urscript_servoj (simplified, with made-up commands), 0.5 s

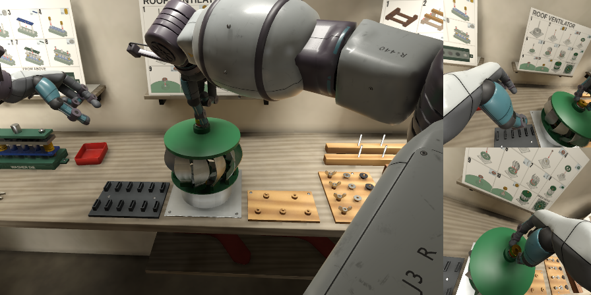R joints 147 26 -95 102 -106 81 -102, 763 60 244, 0 1 -100, 100 2 0, 2, tips 6 42 153, 39 73 156, 9 56 87. L joints 130 89 -78 132 73 -53 92, 651 318 268, 33 -63 -70, -90 -45 -2, 40, tips 21 -17 154, 21 -99 155, 9 -54 93. Torso joints 310. Base. Camera 196 -264 574, 75 36 -55, 41 -91 -3
right: servoj([2.5605, 0.4469, -1.6583, 1.7886, -1.8439, 1.4117, -1.7784])
right: rq_move(251)
right: set_thumb([0.006, 0.042, 0.153])
right: set_index([0.039, 0.073, 0.156])
right: set_middle([0.009, 0.056, 0.087])
left: servoj([2.2776, 1.5593, -1.3617, 2.2953, 1.2819, -0.9276, 1.6072])
left: rq_move(169)
left: set_thumb([0.021, -0.017, 0.154])
left: set_index([0.021, -0.099, 0.155])
left: set_middle([0.009, -0.054, 0.093])
set_torso([0.310])
set_base([0.000, 0.000, 0.0000])

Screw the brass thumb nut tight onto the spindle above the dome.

right: servoj([2.5607, 0.4460, -1.6585, 1.7882, -1.8435, 1.4125, -1.7778])
right: rq_move(254)
right: set_thumb([0.022, 0.044, 0.151])
right: set_index([0.026, 0.071, 0.153])
left: set_index([0.021, -0.100, 0.155])
set_base([0.000, 0.000, 0.0002])
